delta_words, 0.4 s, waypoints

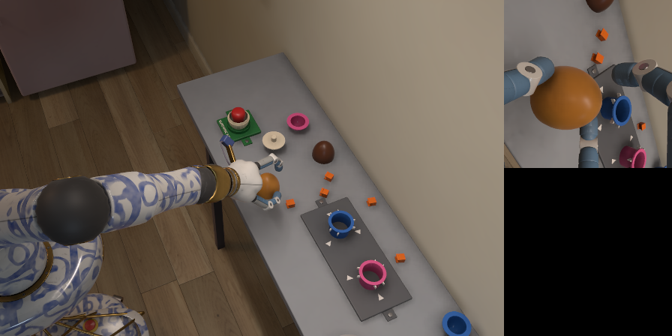R 44 1046 729, 58 64 50, 81 -37 -46, 56, tips 0 -39 146, 26 16 145, -33 20 146. Base. Camera 1181, 0 81 59, 100 0 0

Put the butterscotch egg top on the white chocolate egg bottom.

R left 39 up 24 away 151 ccw 3 tipleft 1 close 15t500505499i500500500m505493498 B500500500
